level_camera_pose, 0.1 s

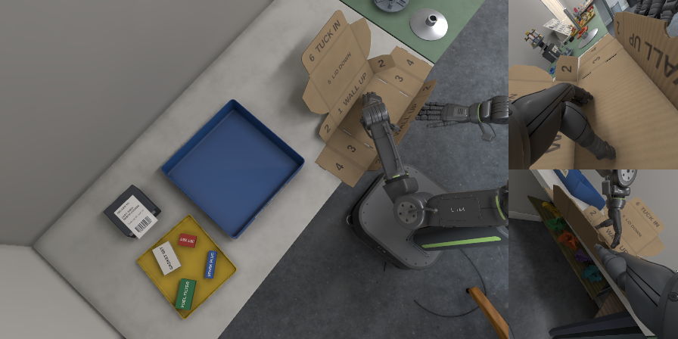R 633 1118 464, -9 100 3, -95 -10 29, 23, tips 47 87 63, 23 120 82, 4 125 90, -14 118 86, -33 103 72. L 409 1133 518, 0 100 3, -33 3 -94, 81, tips 12 10 102, 18 -89 104, 2 -91 105, -10 -90 102, -23 -87 86. Base. Camera 1986, 1 96 26, 100 -1 0
R658779366491600503405490529023t500500500i500500500m500500500r500500500l500500500 L602783380500600503467503406081t500500500i500500500m500500500r500500500l500500500 B500500500

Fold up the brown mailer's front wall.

R649779373490599503405489529025m499504494r499503496 L602786379500600503467503406081t499496501m502500501l500499499
